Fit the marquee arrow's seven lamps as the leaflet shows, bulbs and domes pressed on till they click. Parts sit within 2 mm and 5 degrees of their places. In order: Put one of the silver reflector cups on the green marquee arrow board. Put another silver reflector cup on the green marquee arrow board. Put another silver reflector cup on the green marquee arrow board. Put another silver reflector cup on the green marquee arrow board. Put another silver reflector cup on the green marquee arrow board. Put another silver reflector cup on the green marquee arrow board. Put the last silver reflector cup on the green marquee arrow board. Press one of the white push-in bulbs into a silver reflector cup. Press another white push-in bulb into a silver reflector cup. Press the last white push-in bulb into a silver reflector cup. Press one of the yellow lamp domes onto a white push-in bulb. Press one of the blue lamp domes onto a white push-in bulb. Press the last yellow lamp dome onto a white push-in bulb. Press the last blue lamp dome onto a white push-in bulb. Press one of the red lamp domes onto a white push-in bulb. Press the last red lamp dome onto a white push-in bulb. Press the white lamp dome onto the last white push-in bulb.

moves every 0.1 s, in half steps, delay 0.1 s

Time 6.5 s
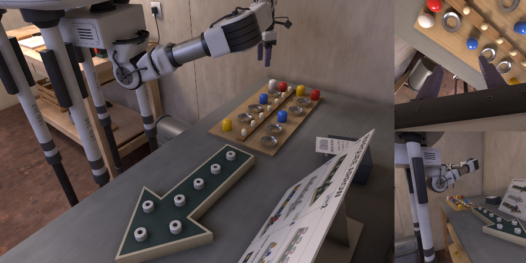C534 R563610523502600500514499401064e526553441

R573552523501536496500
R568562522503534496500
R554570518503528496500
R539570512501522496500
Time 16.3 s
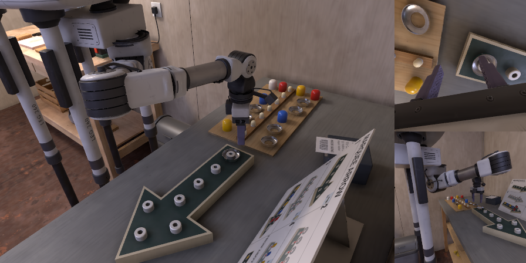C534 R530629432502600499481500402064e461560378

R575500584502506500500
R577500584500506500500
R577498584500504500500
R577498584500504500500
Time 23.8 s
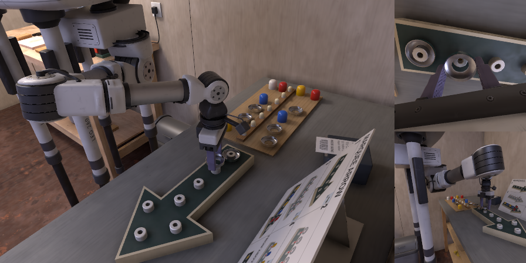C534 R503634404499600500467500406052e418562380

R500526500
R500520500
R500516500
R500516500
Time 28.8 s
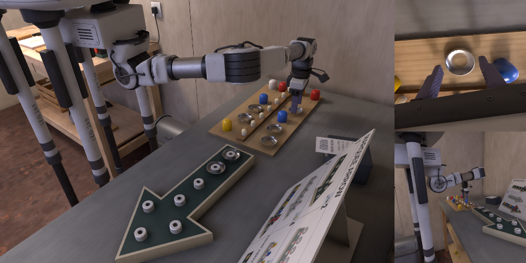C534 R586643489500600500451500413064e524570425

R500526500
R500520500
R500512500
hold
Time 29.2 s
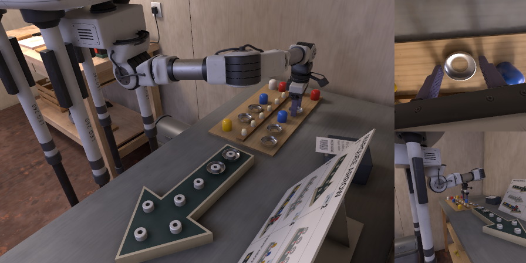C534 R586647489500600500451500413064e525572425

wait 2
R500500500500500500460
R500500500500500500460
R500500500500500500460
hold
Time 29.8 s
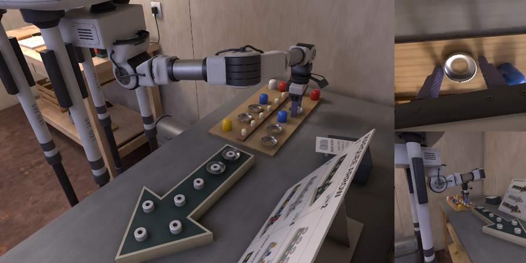C534 R586647489500600500451500413053e525572425

R500500500500500500490
R500500500500500500490
R500490500500500500490
R500472500
R498452500
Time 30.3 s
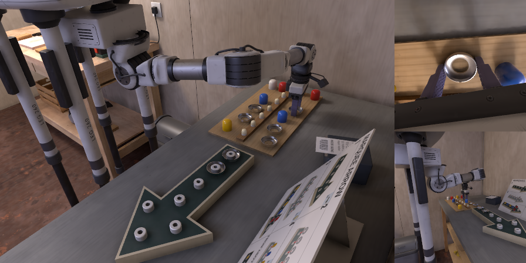C534 R586645489500600500451500413053e525571425

R496442497
R488446486
R472454470
R453468449
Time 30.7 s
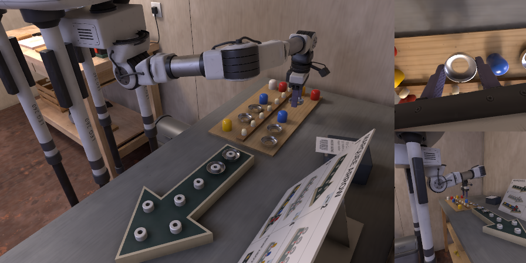C534 R583635486500600500451500413053e522565421

R437478430e448466428
R427488421e435470418
R423494416e429480417
R423500416
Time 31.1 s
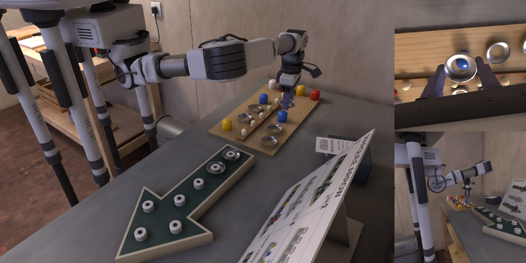C534 R569631471500600500451500413053e509560405

R423500416
R423500416
R423500416
R423500416
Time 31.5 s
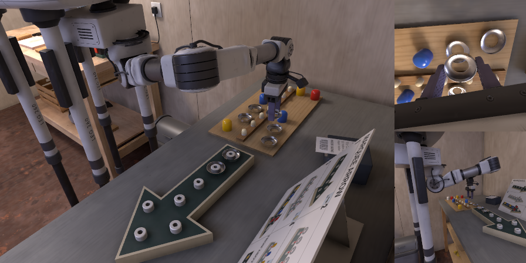C534 R553631455500600500451500413053e491557391

R421502416
R421502416
R423500416
R423500416
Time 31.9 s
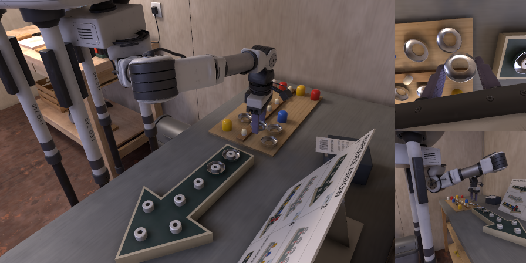C534 R535631436500600500451500413053e469557381

R423500416
R423500416
R425500416
R423502416
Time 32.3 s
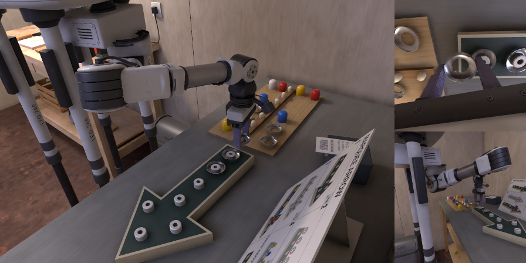C534 R521631421500600500451500413053e444557377

R423502416
R423500416
R425500416
R427502419e399502530
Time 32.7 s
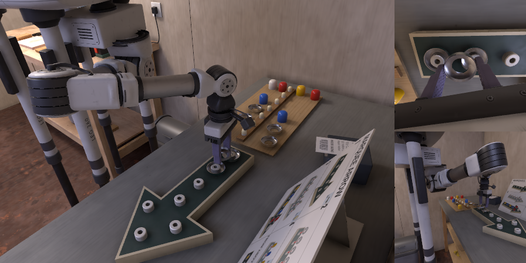C534 R505631405500600500451500413053e419559380

R432506425
R443508437
R457510451
R472508470
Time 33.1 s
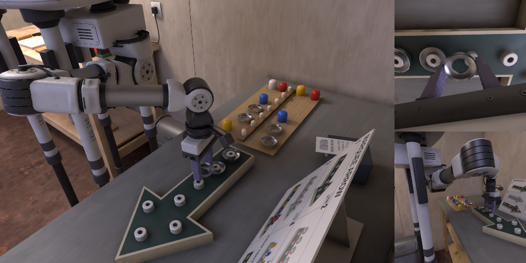C534 R492633391500600501451500413053e404561386

R486504486
hold
hold
hold
R502512500498498498500
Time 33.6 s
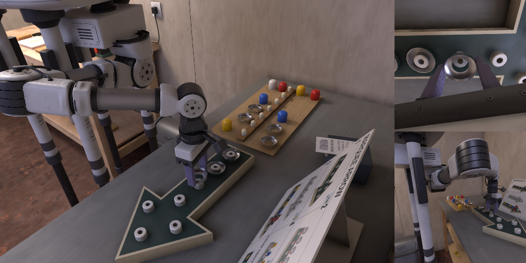C534 R491633390500600500451500413053e402561387

R502520500497498495500
R502522500
R502518500
R502518500
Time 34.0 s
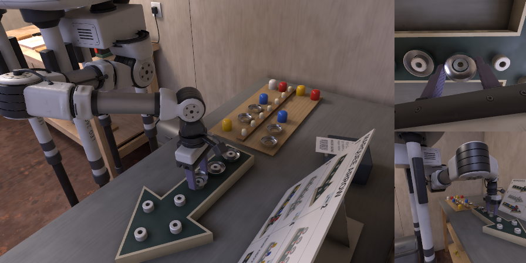C534 R491638390501600499452500413053e401563387

R500518500
R500514500500500498500
R500512500
hold
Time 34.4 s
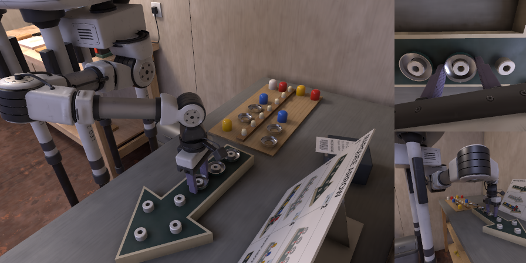C534 R491641390502600499452500413053e401565386

hold
hold
R500500500500500500511
hold
hold
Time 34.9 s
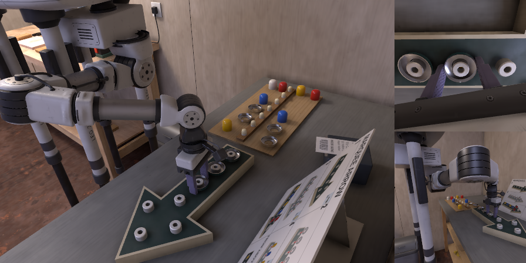C534 R491641390502600499452500413061e401565386

hold
R500488502
R501470504
R506456515
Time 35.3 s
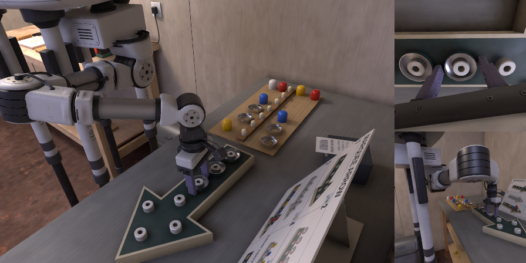C534 R491638391502600499452500413064e401564387

R515454533500502500500
R528462557500504502500
R539472579500504502500
R547484596500504500500
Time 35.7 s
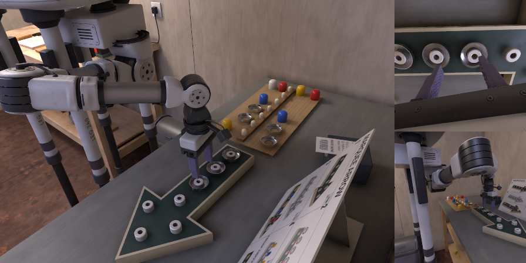C534 R498630403502600498450499414064e408558385

R550492602502504500500
R549498604502504500500
R552500603502504500500
R549500604502506500500
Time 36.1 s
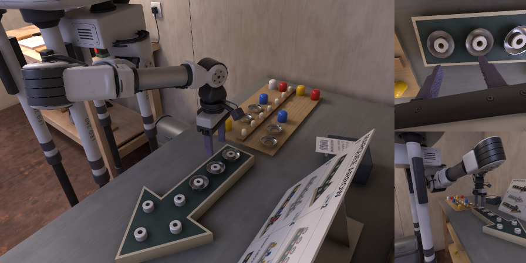C534 R509629424501600499447500415064e429554379

R552500603
R552500603502504500500e636516498
R552500603500504500500e641524507
R550502602502506500500e636512522
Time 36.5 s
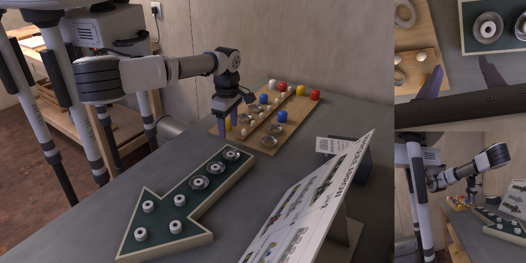C534 R519629442501600499444500417064e456555379

R550502602
R550500602502504500500
R551498605500504500500
R551500605500506500500
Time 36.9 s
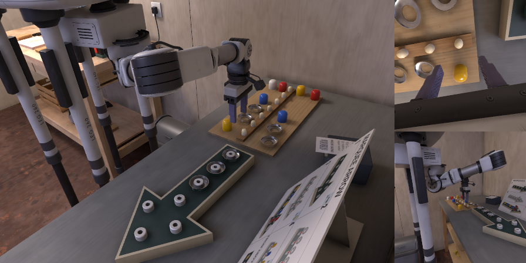C534 R529629463500600499442499419064e483554388

R551500605
R550500602502504500500
R550502602502504500500
R549510596502506500500
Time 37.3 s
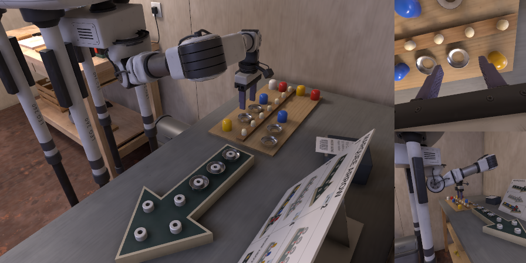C534 R540629484499600499439499421064e504554403

R544520587
R533530565
R520540541500502498500
R511546520
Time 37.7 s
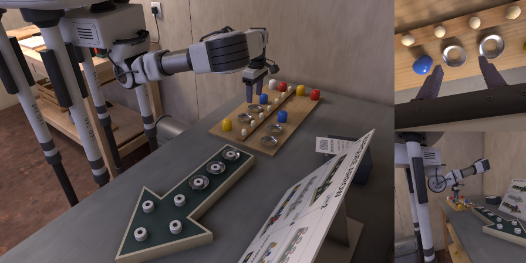C534 R548635497499600499437499422064e516558415

R503548507
R502538500
R500520500
hold
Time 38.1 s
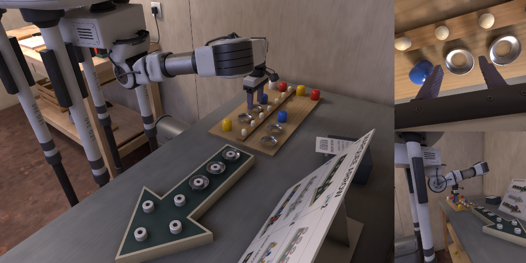C534 R548643498500600499437499423064e518562417

hold
hold
R502510500
R504520503
R502524502
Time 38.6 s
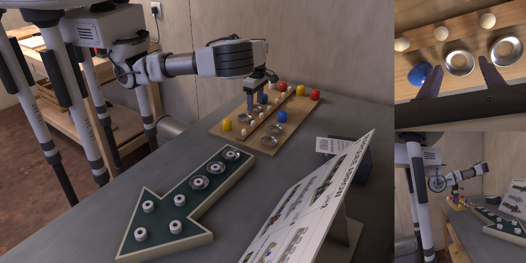C534 R548645499500600499437499423064e519563417

R500518500
R500510500
R500504500
hold
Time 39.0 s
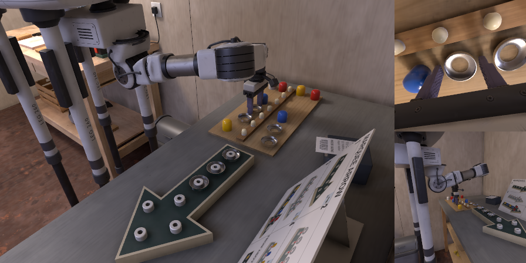C534 R548647499500600499437499422064e519564417

hold
hold
R500500500500500500460
R500500500500500500460
R500500500500500500460
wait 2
R500500500500500500460
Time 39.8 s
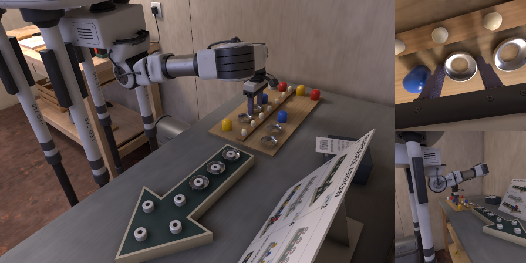C534 R548647499500600499437500423053e519564417

R500500500500500500490
R500500500500500500490
R500488500500500500490
R500468500
R500450498
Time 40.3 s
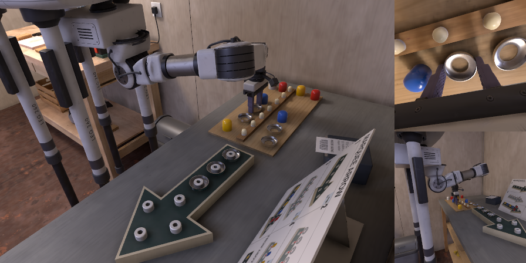C534 R548644499500600500437500423052e519563417

R497444493
R489448478
R478458458
R463470434
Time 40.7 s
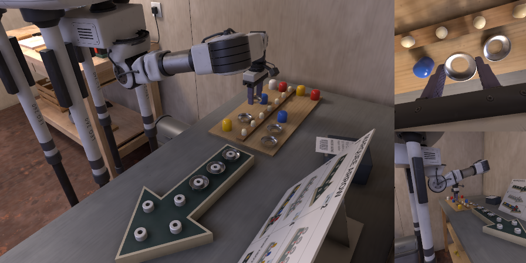C534 R545633493500600500437500423052e514557412

R454480412500502500500
R448488401
R444496399500502502500
R444500399500502502500
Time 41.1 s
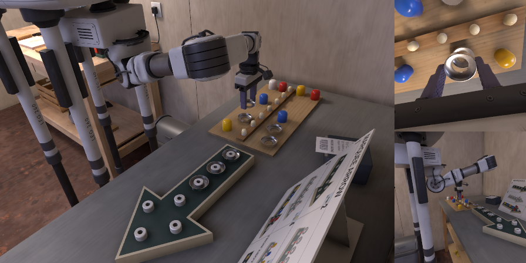C534 R534631473500600500436500423052e497554396

R444502397
R444500397500502500500
R446500399500502502500
R446500399500504502500
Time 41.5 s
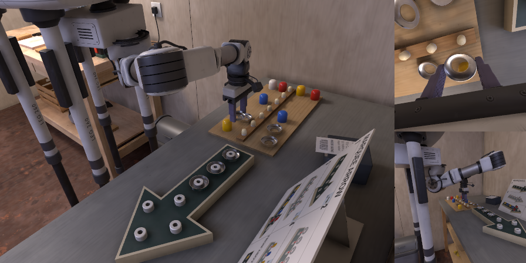C534 R524631455500600501435501424052e473554383

R446502399
R444502399
R446500399498502500500
R446500397
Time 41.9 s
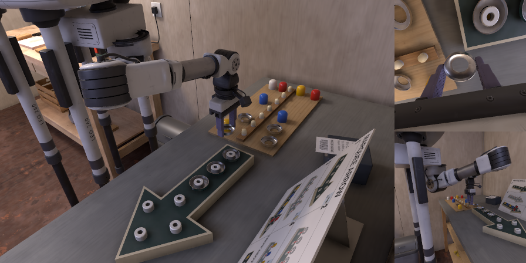C534 R512631435500600501434500425052e444557377

R446500399
R446500399500502502500
R446500397
R446500397500504502500
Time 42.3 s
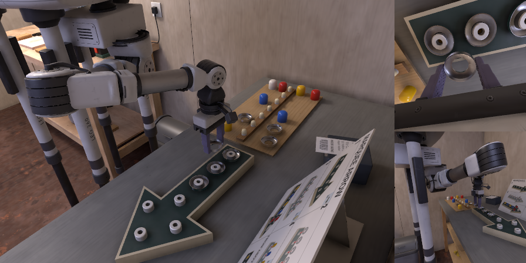C534 R501631415500600501433500426052e418560380

R446500397
R446500399498502500500
R446502397498502500500e424506537
R448502401
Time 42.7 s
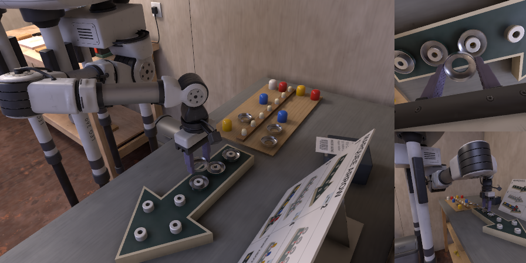C534 R489631394500600501431500427052e399562388

R451504408
R459508423500502500500
R469510439
R481508461
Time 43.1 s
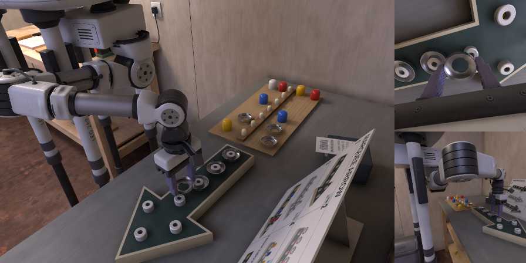C534 R480633378500600501431501428052e391565393

R492504483
hold
hold
R500512502
R498522502500502502500
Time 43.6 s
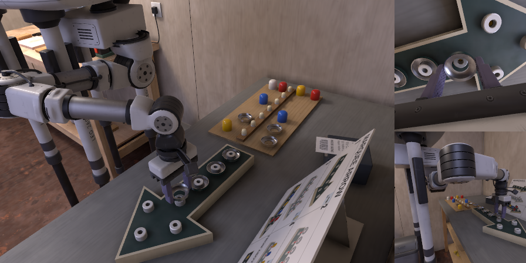C534 R479633376500600501431500428052e391565393

R498524502
R500518502500500500500
R502516502
R500516500
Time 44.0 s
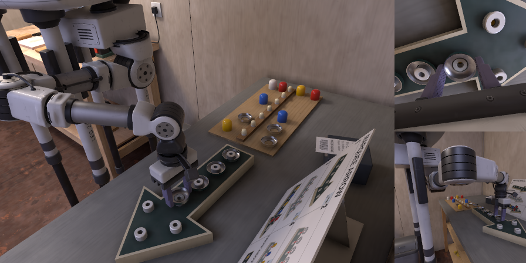C534 R478638377499600501430500428052e391567392

R500516498
R500512500
hold
R500502500
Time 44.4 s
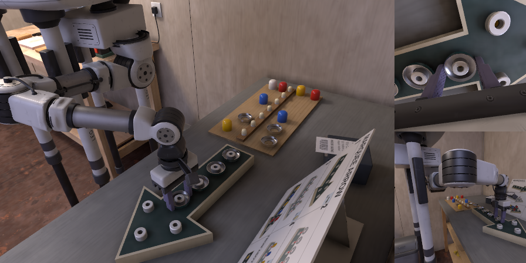C534 R478641376499600501430500428052e391568392

hold
hold
R500502500500500500512
hold
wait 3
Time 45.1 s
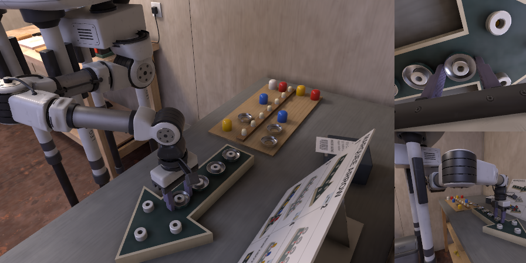C534 R478641377499600501430500428065e391568392

hold
R502488500
R504468503
R512452514
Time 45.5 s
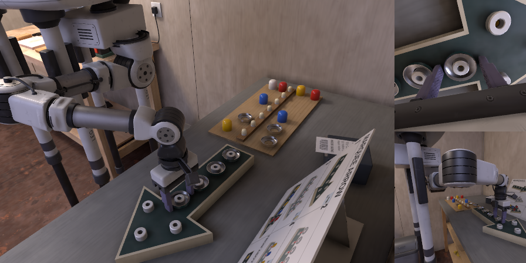C534 R479637377499600501430500428064e391567392

R526452530
R545462551
R563472568
R575484582
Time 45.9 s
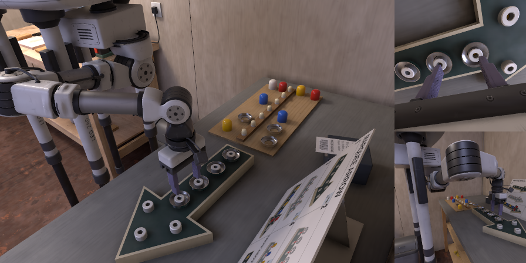C534 R489629388499600500430500428064e398562389

R580494587
R582498589
R580498589
R580500589
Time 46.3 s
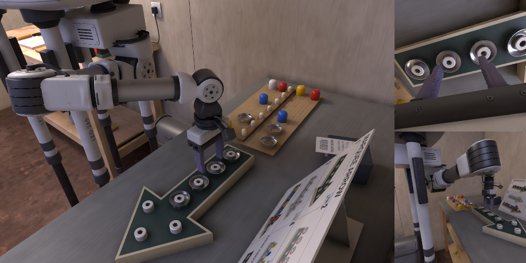C534 R504629403499600500430499428064e418559381

R580500589
R582500587
R580500587
R580500587
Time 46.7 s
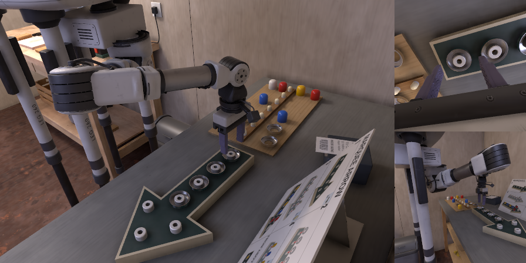C534 R521629420499600500430499428064e443557377

R580500589
R582500589500500498500
R582500587
R580502587
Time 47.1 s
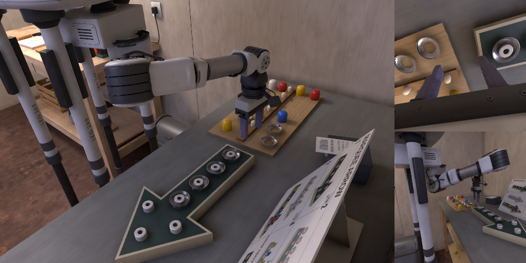C534 R538629438499600500430500428064e470556381

R580502587
R577508584
R570518577
R556530559
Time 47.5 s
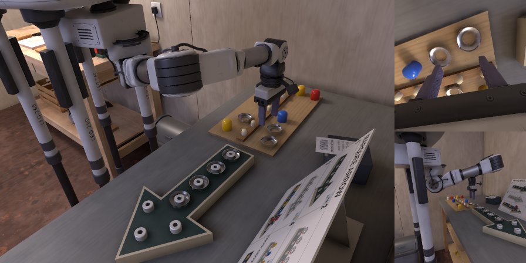C534 R554631454499600500430499428064e492558391

R537540538
R517548519
R507550507
R502540502
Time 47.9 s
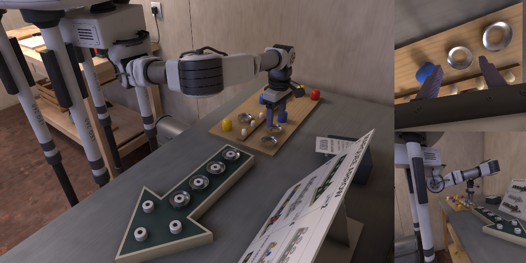C534 R559641460500600500430500428064e499563395

hold
hold
hold
hold
R498512498
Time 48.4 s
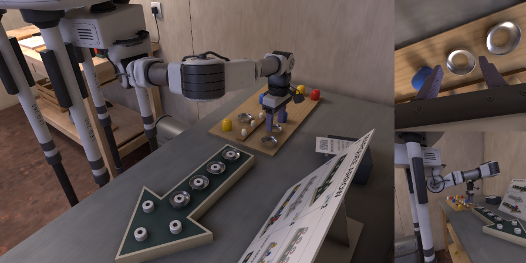C534 R559642460500600500430500428064e499564395

R498524498
R498526500
R500520500
R500510500
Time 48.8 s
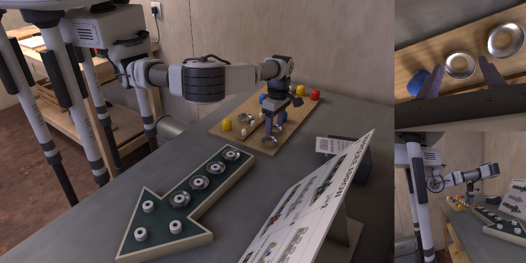C534 R559646459500600500430500428064e500567395

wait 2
R500500500
hold
R500500500500500500460
R500500500500500500460
R500500500500500500460
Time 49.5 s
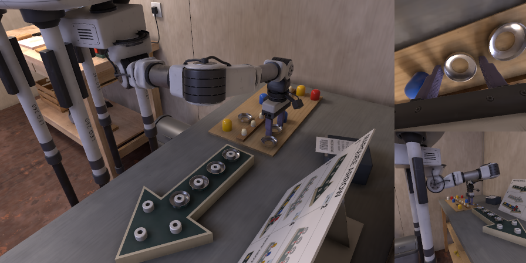C534 R559647459500600500430500428064e500567395

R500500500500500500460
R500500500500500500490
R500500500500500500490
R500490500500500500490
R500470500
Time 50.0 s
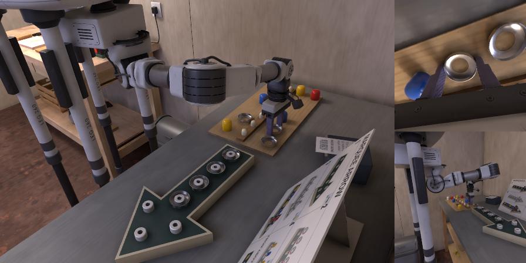C534 R559647459500600500430500428053e500567395

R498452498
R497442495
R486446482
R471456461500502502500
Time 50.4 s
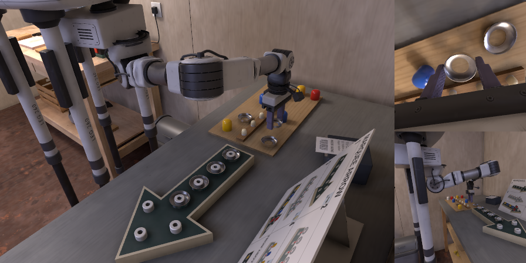C534 R558638459500600500430500428054e497561394

R454468439500504502500
R439480418500504500500
R431490409500504500500
R429496405500504502500
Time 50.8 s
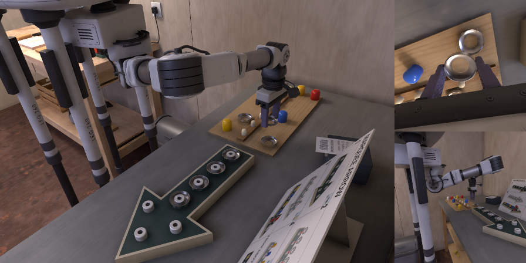C534 R548632446500600500429500430053e479558385

R429500407500504502500
R429500407500504502500e387492469
R429500405500506500500
R431500405
